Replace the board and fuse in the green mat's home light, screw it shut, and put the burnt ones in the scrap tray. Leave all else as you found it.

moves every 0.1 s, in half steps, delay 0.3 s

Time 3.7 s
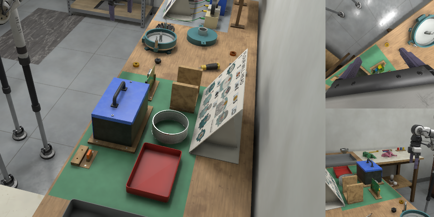C540 R465676622499600500559500581110e383633657

hold
B504500502
B514502506
B527504511
B540505517
B550507521
B557508525
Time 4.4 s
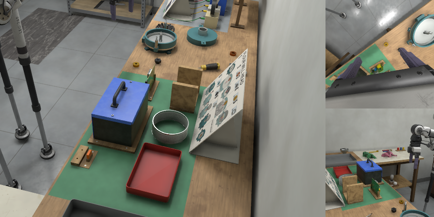C540 R467676622500600500558500581110e385633657

B561509526
B562509527
B560508526
B554507523
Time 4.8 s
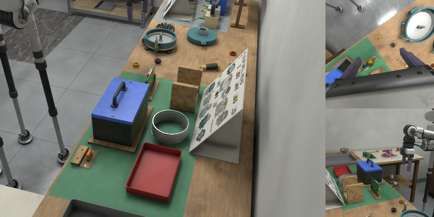C540 R487676624499600500553500585110e400633653

B545506519
B534505515
B522503510
B509501504
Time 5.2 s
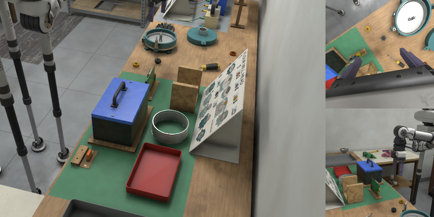C540 R509676626499600500546500589110e421633649

hold
hold
hold
hold
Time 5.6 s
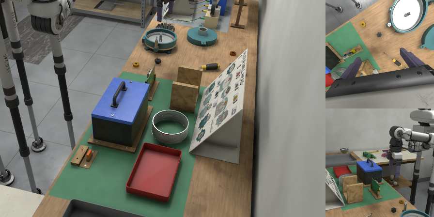C540 R516676628499600500544501590110e429633649

hold
hold
R494502487500524500460
R490506474500552500460
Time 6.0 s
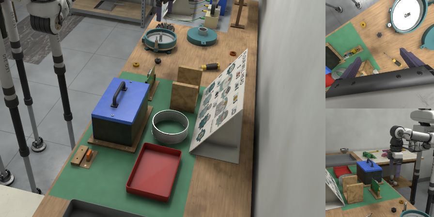C540 R515676628499600500544500590110e429633649

R486510458500578500460
R481512449500596500460
R480514443500606500460
R480514443500608500460e502508501
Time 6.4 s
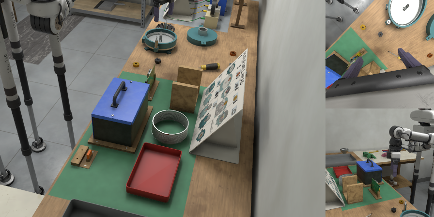C540 R514677624499600500566500576093e428634649

R480514443500610500460e500500500
R479514441500610500468e508504498
R479514441500610500500e511520501
R479514441500610500500e510506497
